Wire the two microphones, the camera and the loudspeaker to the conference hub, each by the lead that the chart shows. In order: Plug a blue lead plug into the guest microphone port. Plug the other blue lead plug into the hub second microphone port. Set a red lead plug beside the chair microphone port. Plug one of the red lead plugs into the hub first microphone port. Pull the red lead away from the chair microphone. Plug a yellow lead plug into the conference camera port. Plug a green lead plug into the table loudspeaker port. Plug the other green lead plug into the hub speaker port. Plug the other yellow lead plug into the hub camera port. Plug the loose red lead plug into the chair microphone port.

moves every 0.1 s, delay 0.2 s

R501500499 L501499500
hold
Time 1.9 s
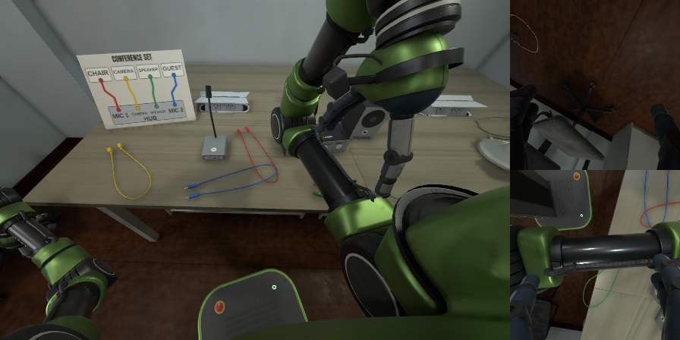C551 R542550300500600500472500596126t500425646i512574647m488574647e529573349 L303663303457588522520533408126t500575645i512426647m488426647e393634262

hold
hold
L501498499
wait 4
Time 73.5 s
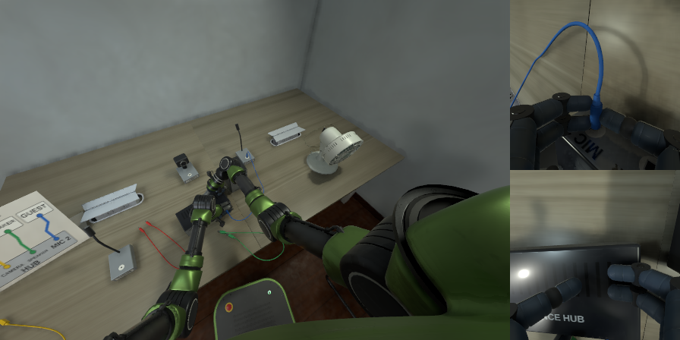C551 R448702370477597504576516563026t500478629i512521630m488520630e520640308 L467712352549575545438566458006t500513627i512489631m488490630e447658248

L495498502
L496500502
L498499501
Rm500509506 L500499500
L500498499
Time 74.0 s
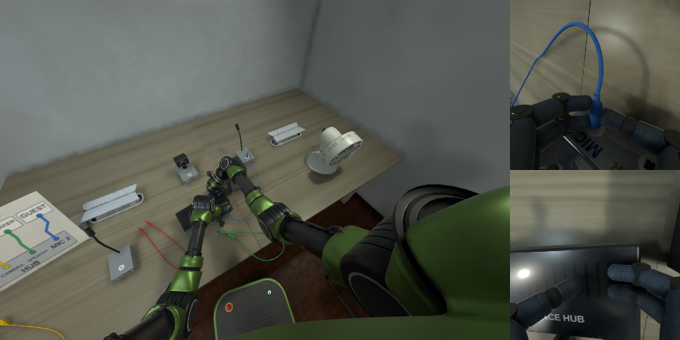C551 R448702370477597503576516563026t500478629i512521630m488520630e520640307 L467712352549575545438566458006t500512627i512489631m488490631e446658248

Rm500509507
R500508498m500509507
L499499500
hold
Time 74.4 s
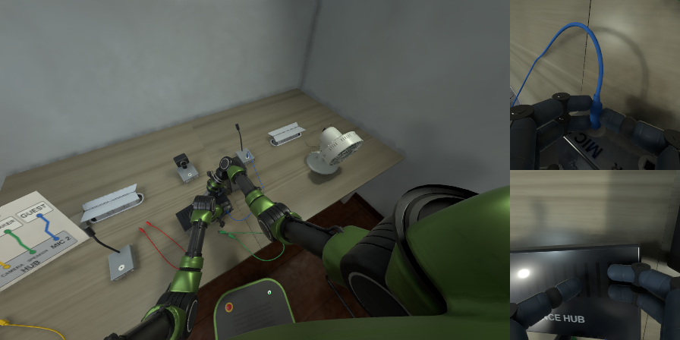C551 R448702369477597503576516563026t500478629i512521630m488521630e521640307 L467712351548575546438566458006t500513627i512489631m488490631e447658247

Rm500510507 Lt500493497i500507496m500506497
Lt500498499i500503499m500502499
Lt500501500i500499500m500499500
Lt500502500i500498500m500498500
Lt500503499i500497499m500497499
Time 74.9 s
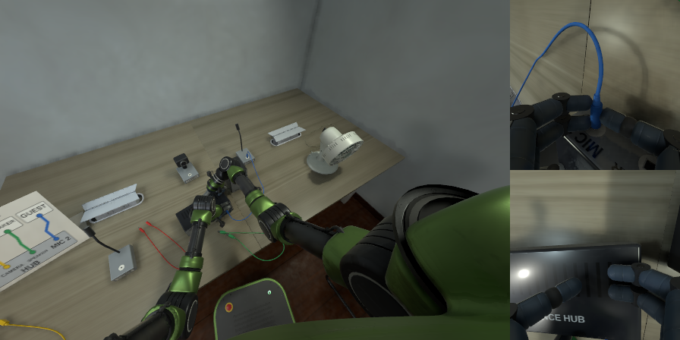C551 R448702369477597503576516563026t500478629i512521630m488521630e521640307 L467712351549575546438566458008t500514628i512488632m488489631e447658247

Lt500504499i500496499m500496499
Lt500505501i500494500m500493500
Lt500503502i500495500
Rm500510507
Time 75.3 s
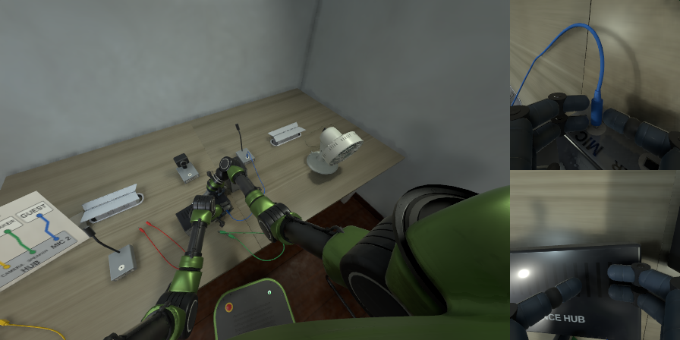C551 R448702369477597503576516563026t500478629i512521630m488521630e521640307 L467712351549575546438566458017t500518627i512484631m488485630e447658247

Rm500511508 L501500499500499500500m500498500
L502501498501497500500
L503501497502494500500
L503502496503493501500t500501501
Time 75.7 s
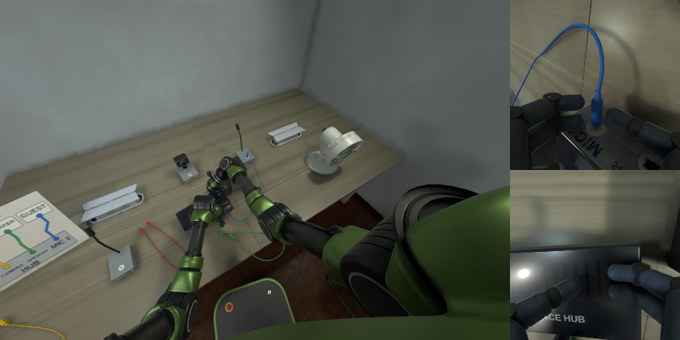C551 R448702369477597503576516563026t500478629i512521630m488521630e521640307 L467712351548575546438566457022t500520629i512481631m488481631e447658247

L502501497502493501500
L502501498502495501500
L501501499501497500500
hold
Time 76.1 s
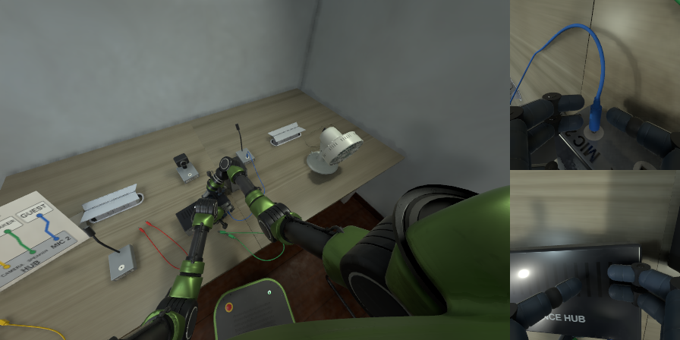C551 R448702369477597503576516563026t500478629i512521630m488521631e521640307 L468712350543574552441567454023t500521630i512481631m488481631e447658244

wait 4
Rm500511507 L500501501
hold
hold
hold
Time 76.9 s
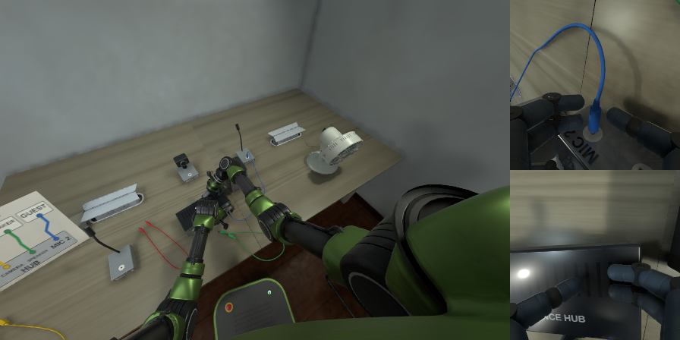C551 R448702369477597503576516563026t500478629i512521630m488521631e521640307 L468713350543573553442567454023t500521630i512481631m488481631e447659243

hold
L500499500500499500500t500496500i500505500m500504500
Lt500495500m500505500
Lt500495500i500505500m500505500
Lt500495500i500506500m500505500
Lt500495500i500505500m500505500
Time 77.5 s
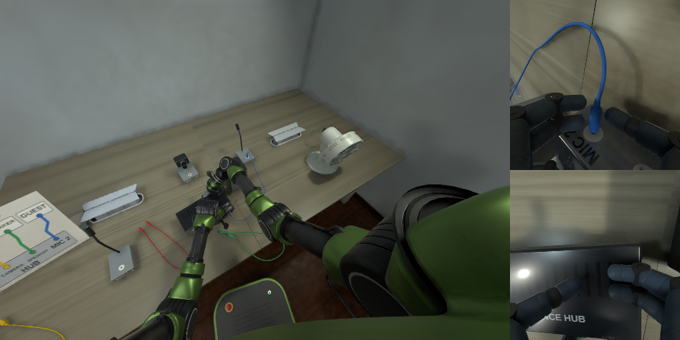C551 R448702369477597503576516563026t500478629i512521630m488521631e521640307 L468713351542573553442567454015t500517630i512485631m488484631e447659243

Lt500495500i500506500m500505500
Lt500500499i500506500m500500499
Lt500496497i500503498m500503498
Lt500491493i500505495m500506496
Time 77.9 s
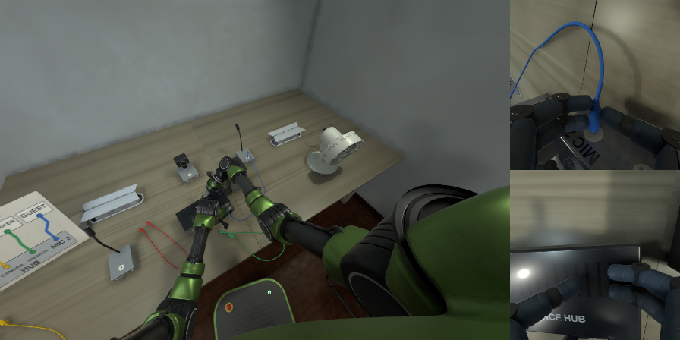C551 R448702369477597503576516563026t500478629i512521630m488521631e521640307 L468712350542573553442567454007t500513630i512490632m488488631e447659243

Rm500512507 Lt500487491i500507494m500509495
Lt500489493m500508496
hold
hold
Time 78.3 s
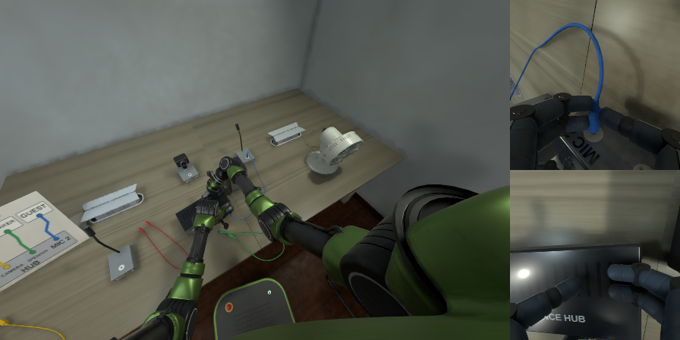C551 R448702369477597503576516563026t500478629i512521630m488521631e521640307 L468713351542573553442567454005t500511628i512490630m488489630e447659243

L498500501
L497500503
L495500505
L494500506
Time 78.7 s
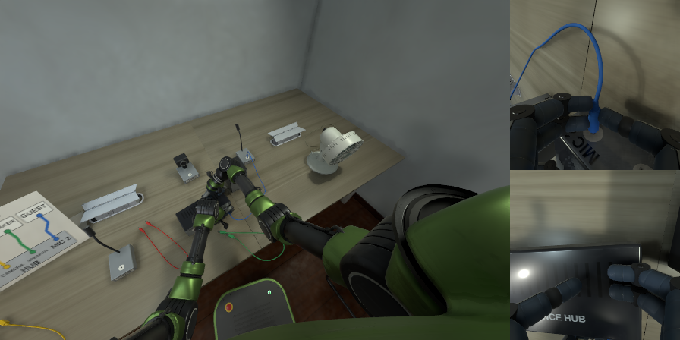C551 R448702369477597503576516563026t500478629i512521630m488521631e521640307 L468713351542573553442567454005t500511628i512490630m488488630e447659243

L493500507
L493500508
hold
L496501506
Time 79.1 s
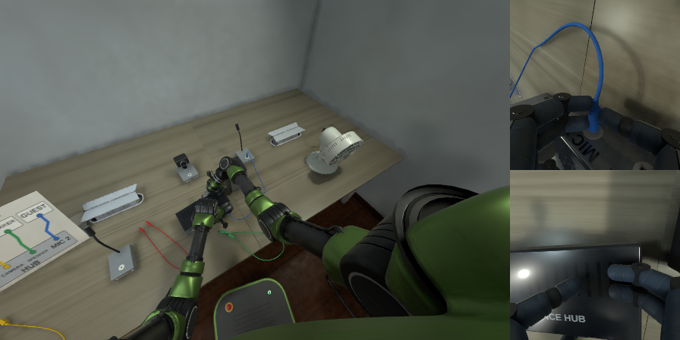C551 R448702370477597504576516563026t500478629i512521630m488521631e520640308 L467713352542573553442567454005t500511628i512490630m488488630e447658245

L497499505
Rm500511507 L496498505
L495498504
L494498504
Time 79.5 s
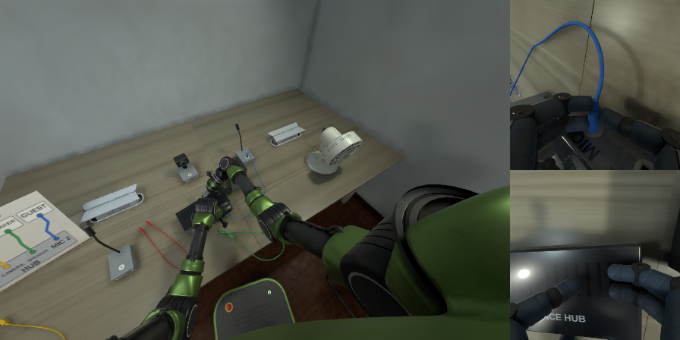C551 R448702370477597504576516563026t500478629i512521630m488522631e520640308 L467713352542573553442567454005t500511628i512490630m488488630e447658245

L495499504
L495500504
L496500505
L497500506
L497499505
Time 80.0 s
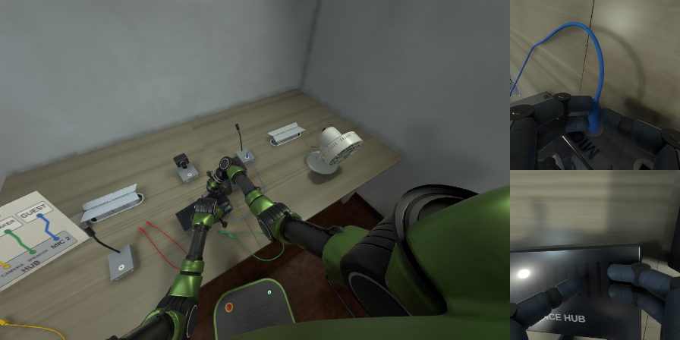C551 R448702370477597504576516563026t500478629i512521630m488521631e520640308 L467713352542573553442567454005t500511627i512490630m488488630e447658245

Rm500511506 L496499504
L497499503
L499499501
L500499499
L501499497
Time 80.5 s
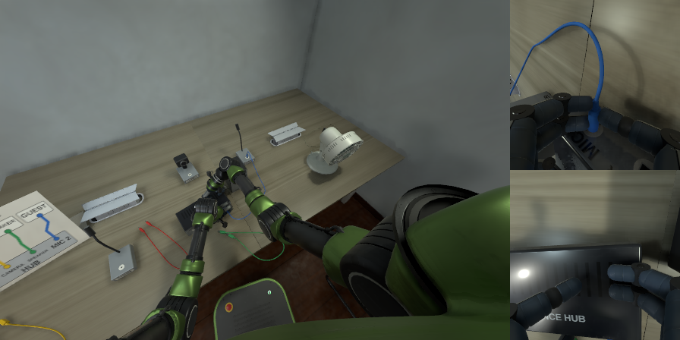C551 R448702370477597503576516563026t500478629i512521630m488521631e520640307 L467713352542573553442567454005t500511627i512490630m488488630e447658245

L501499497500500500500
hold
L501500498
Rm500511507
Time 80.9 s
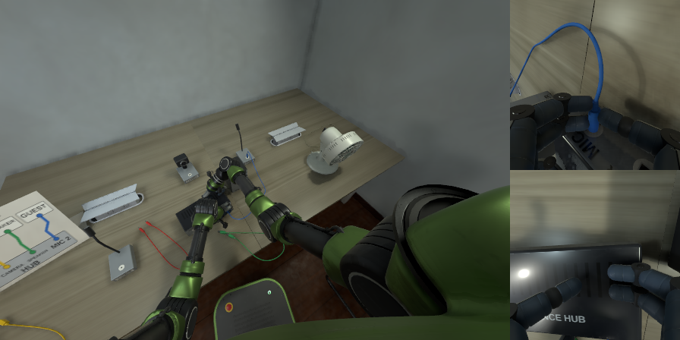C551 R448702369477597503576516563026t500478629i512521630m488521630e521641307 L467712351542573554442567454005t500511628i512490630m488488630e447658244

hold
Lt500491495
Lt500495497i500503497m500504497
Lt500504500i500495499m500497499
Rm500511508 Lt500510501i500490500m500491500
Lt500511502i500489501m500491500
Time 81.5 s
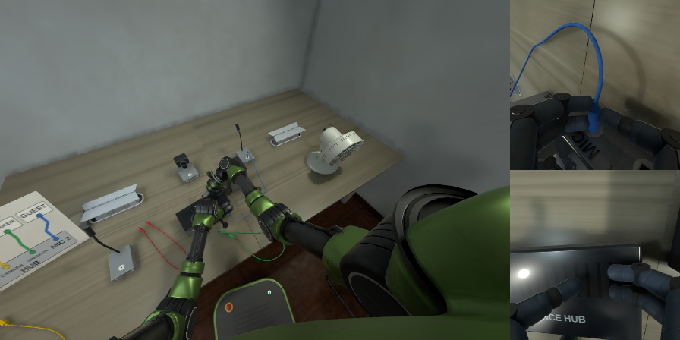C551 R448702369477597503576516563026t500478629i512521630m488521630e521641307 L467712351542573554442567454007t500512628i512489630m488487630e447658244

Li500492501
Lt500503501i500497501
hold
hold
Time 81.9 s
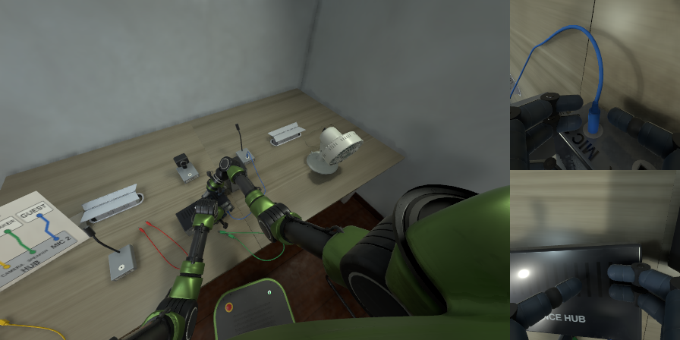C551 R448702369477597503576516563026t500478629i512521630m488521631e521640307 L468713351542573553442567454027t500522630i512479631m488478630e447658244

R501505498 L499498498
R502501498 L498495495
R502493498 L496489492
R503484499 L495482490501500500500
R504470499m500509503 L495472489503500500500
R504458499m500499498 L497463488504500499500
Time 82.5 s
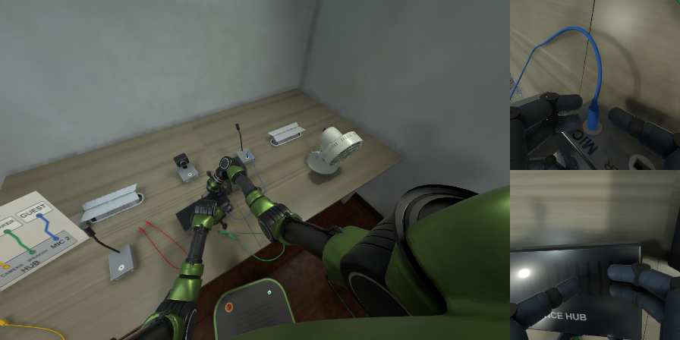C551 R449701368477597503576516563029t500478629i512521630m488526635e522641305 L467710349542573553442567454027t500522630i512479631m488478630e447659240

R503449498m500492494 L499454489506500499500
R501445498m500491494 L501448491508500499500
R500447499 L502445494509500499500
R500454500 L503444495509500498500
